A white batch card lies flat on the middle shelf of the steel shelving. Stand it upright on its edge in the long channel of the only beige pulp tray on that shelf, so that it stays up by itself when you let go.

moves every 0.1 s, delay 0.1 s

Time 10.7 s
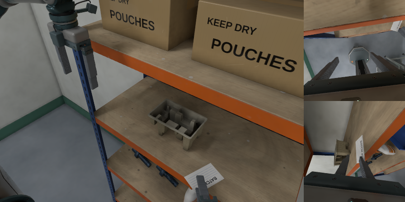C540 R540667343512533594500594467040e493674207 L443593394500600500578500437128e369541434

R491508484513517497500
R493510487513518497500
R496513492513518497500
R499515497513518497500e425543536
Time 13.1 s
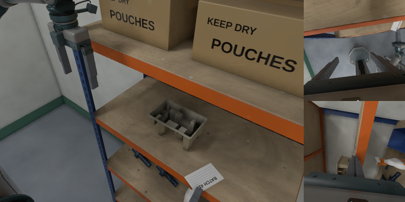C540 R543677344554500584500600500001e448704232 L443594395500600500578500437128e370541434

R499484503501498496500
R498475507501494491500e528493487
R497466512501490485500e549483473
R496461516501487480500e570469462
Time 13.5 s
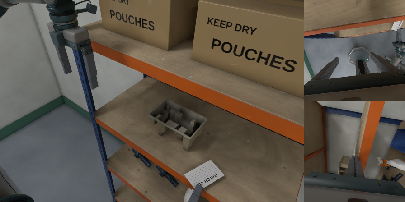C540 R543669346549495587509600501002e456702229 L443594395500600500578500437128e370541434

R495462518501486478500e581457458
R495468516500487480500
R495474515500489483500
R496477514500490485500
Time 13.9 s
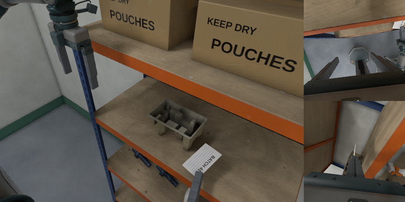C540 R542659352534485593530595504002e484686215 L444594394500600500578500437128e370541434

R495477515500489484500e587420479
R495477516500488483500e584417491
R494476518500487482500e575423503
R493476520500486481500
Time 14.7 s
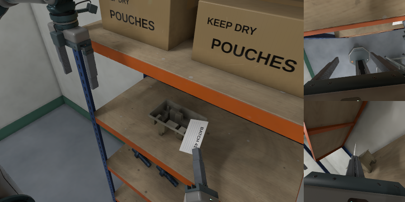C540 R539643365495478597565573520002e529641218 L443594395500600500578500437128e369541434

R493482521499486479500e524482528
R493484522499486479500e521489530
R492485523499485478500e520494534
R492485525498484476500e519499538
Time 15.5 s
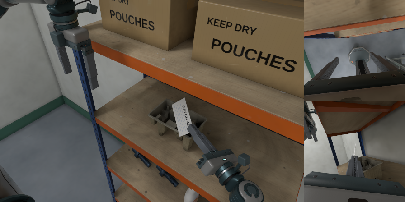C540 R534633384449498586582528550002e544635244 L443594395500600500578500437128e369541434

R493494528498483473500
R494495528498483473500
R495498526498483474500
R495500525498483475500
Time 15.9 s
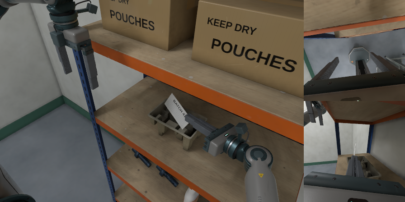C540 R533631392435516575576507565002e549631265 L443594395500600500578500437128e369541434

R496501521498486479500
R496500515498490484500
R497500509499494490500
hold
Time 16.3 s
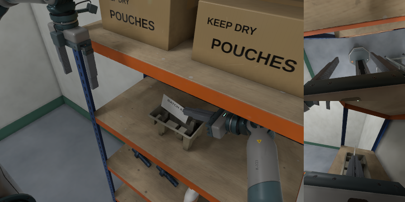C540 R532632399430534563564491576002e550626279 L443594395500600500578500437128e369541434

hold
hold
hold
hold
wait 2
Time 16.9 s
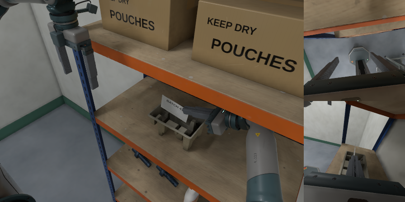C540 R532632400430536562563490577002e550626280 L443594395500600500578500437128e369541434

R498498500
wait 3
R496505501498500498500
R495512501496501495500
R493523502494501493500
R493531501494501491500
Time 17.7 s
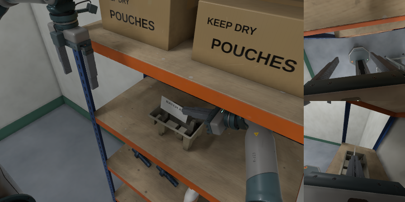C540 R531636401432541561563490577002e551625280 L443594395500600500578500437128e369541434

R493533500495501493500
R494528499497501495500
R497519498498500498500
R497511498
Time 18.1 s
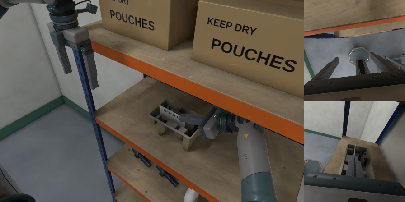C540 R529646401436548559563489577002e550627279 L443594395500600500578500437128e369541434

R498505499
hold
hold
hold
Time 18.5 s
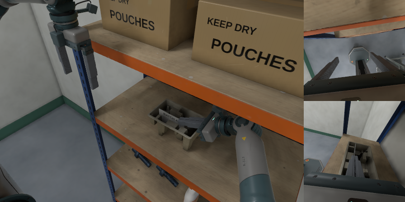C540 R529648400435549559563490577002e550628279 L443594395500600500578500437128e369541434

R499498500500500500525
hold
hold
hold
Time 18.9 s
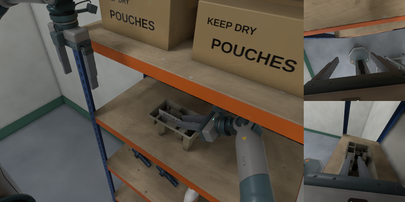C540 R529648400435549559563490577027e550628280 L443594395500600500578500437128e369541434

R498498499
R499495498
R501491495
R503485490
R504480483e502489488
R504479471500498500500e502488480
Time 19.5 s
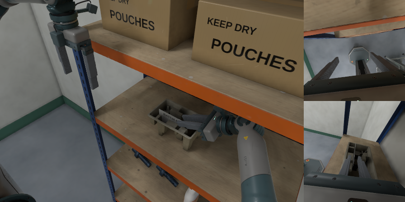C540 R531644397435549559563490577027e551625277 L443594395500600500578500437128e369540434

R503482460500496500500
R502486452500495500500
R501489451500495500500
R500491459500496500500
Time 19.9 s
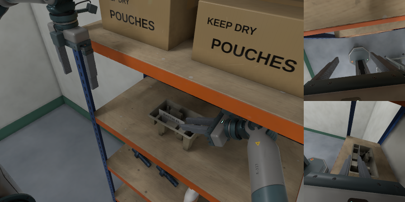C540 R532638382433549556559490580027e551622265 L443594394500600500578500437128e369540434

R499494470500497500500
R498497484
R498498493
hold
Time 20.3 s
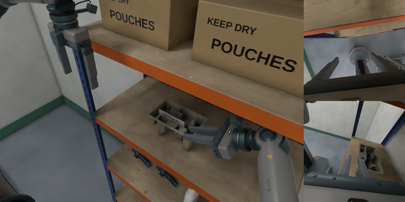C540 R532637375431548554557490581027e550621259 L443593394500600500578500437128e369541434

hold
hold
hold
hold
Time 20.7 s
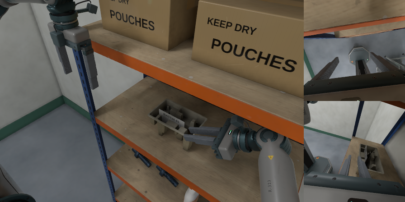C540 R532637374431548554557490582027e550621259 L443594395500600500578500437128e369540434

hold
hold
hold
hold
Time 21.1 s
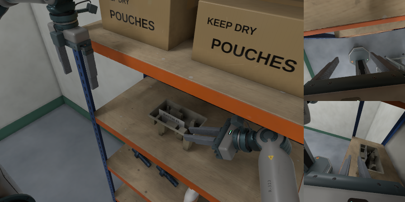C540 R532637374431548554557490582027e550621259 L443594395500600500578500437128e369540434

done
